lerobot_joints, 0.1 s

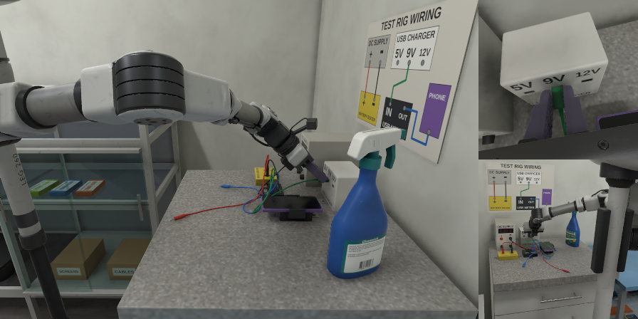R joints 17 101 -109 88 -128 59 87, 917 243 78, 73 4 -68, 6 -100 0, 15. Torso joints 664. Base. Camera 737 -463 373, -6 94 -34, 100 6 0
{"j1.pos": 16.6, "j2.pos": 101.4, "j3.pos": -109.2, "j4.pos": 87.9, "j5.pos": -127.8, "j6.pos": 58.7, "j7.pos": 86.7, "grip.pos": 13, "t1.pos": 664.3, "forward.pos": 0.0, "left.pos": 0.0, "turn_left.pos": 0.0}

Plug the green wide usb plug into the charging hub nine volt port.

{"j1.pos": 15.9, "j2.pos": 100.7, "j3.pos": -109.5, "j4.pos": 85.8, "j5.pos": -128.3, "j6.pos": 58.0, "j7.pos": 86.0, "grip.pos": 0, "t1.pos": 664.2, "forward.pos": 0.1, "left.pos": 0.0, "turn_left.pos": 0.0}
